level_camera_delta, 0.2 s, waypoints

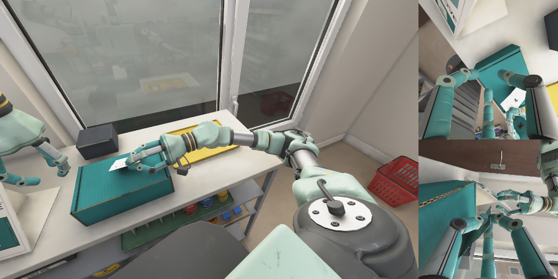R -210 331 290, -90 5 -44, -23 -90 36, 0, tips 0 -8 146, 6 4 146, -6 3 146. L -364 290 229, 0 100 0, -43 0 90, 39, tips 0 28 146, 24 -14 146, -24 -14 147. Base. Camera 1287, 0 65 76, 100 0 0

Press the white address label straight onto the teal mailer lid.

R500500500t500508496i490493493m510495494 L529510542503481500501t500500500i500500500m500500500 B500500500
